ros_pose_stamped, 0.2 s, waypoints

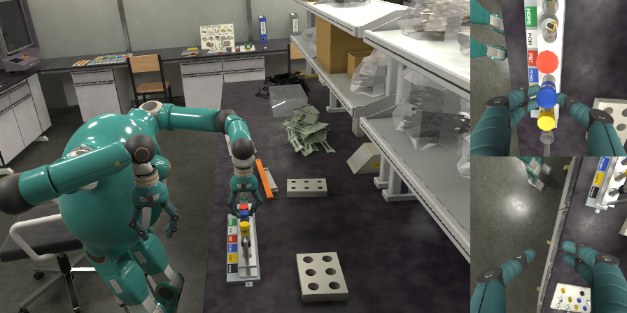R 359 -398 1101, 0 0 -100, 85 53 0, 42, tips 0 -30 146, 12 29 146, -12 29 147. L 488 -50 954, -4 -2 -100, 97 25 -4, 21, tips 0 18 144, 12 -20 146, -12 -20 146. Base. Camera 851 -1170 1702, -29 86 -42, 96 28 -8
right_pose: {position: {x: 0.3589, y: -0.3976, z: 1.1012}, orientation: {x: 0.486, y: 0.874, z: 0.000, w: 0.002}}
right_gripper: {position: 0.0422}
right_thumb: {thumb_x: 0.0000, thumb_y: -0.0302, thumb_z: 0.1456}
right_index: {index_x: 0.0115, index_y: 0.0288, index_z: 0.1461}
right_middle: {middle_x: -0.0115, middle_y: 0.0294, middle_z: 0.1467}
left_pose: {position: {x: 0.4879, y: -0.0499, z: 0.9535}, orientation: {x: -0.611, y: -0.791, z: 0.019, w: 0.012}}
left_gripper: {position: 0.0213}
left_thumb: {thumb_x: 0.0000, thumb_y: 0.0185, thumb_z: 0.1436}
left_index: {index_x: 0.0115, index_y: -0.0196, index_z: 0.1461}
left_middle: {middle_x: -0.0115, middle_y: -0.0201, middle_z: 0.1459}
base: {forward: 0.0000, left: 0.0000, turn_left: 0.000}

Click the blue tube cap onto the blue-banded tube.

right_pose: {position: {x: 0.3595, y: -0.3982, z: 1.1005}, orientation: {x: 0.486, y: 0.874, z: 0.000, w: 0.002}}
right_gripper: {position: 0.0419}
right_thumb: {thumb_x: 0.0000, thumb_y: -0.0294, thumb_z: 0.1453}
right_index: {index_x: 0.0115, index_y: 0.0289, index_z: 0.1461}
right_middle: {middle_x: -0.0115, middle_y: 0.0293, middle_z: 0.1468}
left_pose: {position: {x: 0.4875, y: -0.0509, z: 0.9482}, orientation: {x: -0.611, y: -0.792, z: 0.015, w: 0.009}}
left_gripper: {position: 0.0064}
left_thumb: {thumb_x: 0.0000, thumb_y: -0.0123, thumb_z: 0.1269}
left_index: {index_x: 0.0115, index_y: 0.0073, index_z: 0.1341}
left_middle: {middle_x: -0.0115, middle_y: 0.0057, middle_z: 0.1348}
base: {forward: -0.0001, left: 0.0002, turn_left: 0.000}
